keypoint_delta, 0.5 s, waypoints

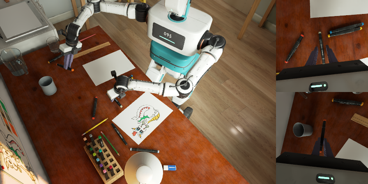R -416 1023 940, -32 93 -18, 57 34 75, 14. L -120 1112 771, -23 93 29, 79 0 61, 36. Base. Camera 1133, 1 81 59, 100 -2 0

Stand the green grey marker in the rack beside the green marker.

R500500500508505510492495490 L499505501472500478528500522 B500500500
